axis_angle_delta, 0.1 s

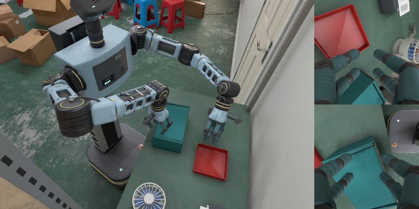R 410 -32 161, 5 0 -100, -100 0 -5, 45, tips 19 -31 131, 19 31 131, -19 31 131, -19 -31 131. L 629 55 167, 14 -58 -80, -10 -81 57, 21, tips 19 19 131, 19 -19 131, -19 -19 131, -19 19 131. Base. Camera 703 -455 911, -38 53 -76, 80 60 1

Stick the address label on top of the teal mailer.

right position: 0.4 -0.2 0.3; rotation: 0.21 -0.23 -0.95 2.4; gripper: 4.5; thumb: 0.0 -0.1 0.0; index: 0.0 0.0 0.0; middle: 0.0 0.0 0.0; ring: 0.0 0.0 0.0
left position: -0.1 0.0 0.1; rotation: 0.19 -0.91 0.37 0.1; gripper: 2.2; thumb: 0.0 0.0 0.0; index: 0.0 0.0 0.0; middle: 0.0 0.0 0.0; ring: 0.0 0.0 0.0
